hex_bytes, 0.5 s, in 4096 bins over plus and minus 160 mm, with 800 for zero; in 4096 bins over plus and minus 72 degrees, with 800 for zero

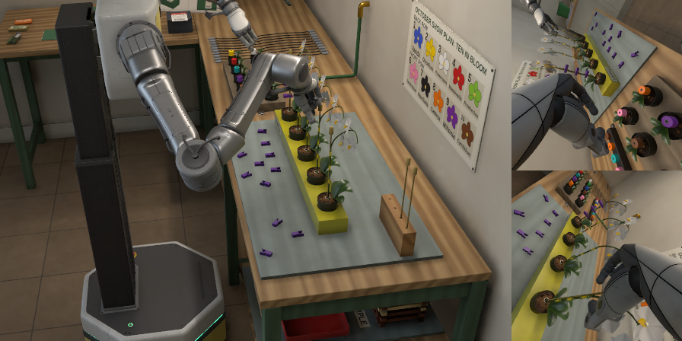R 150 882 1634, 37 93 -2, 10 -2 99, 18, tips 16 27 122, 18 75 124, 7 47 80, -11 44 72. L -33 943 2303, 48 87 12, -24 0 97, 13, tips 16 -30 123, 18 -71 124, 7 -47 80, -11 -44 71. Base. Camera 1163, -1 54 84, 100 2 0

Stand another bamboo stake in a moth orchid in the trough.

6786C34918207F6861D2B80080080080080080080080080080C7FF7E68077FC7F4800800800E15800800800800800800800800800800800800800800800
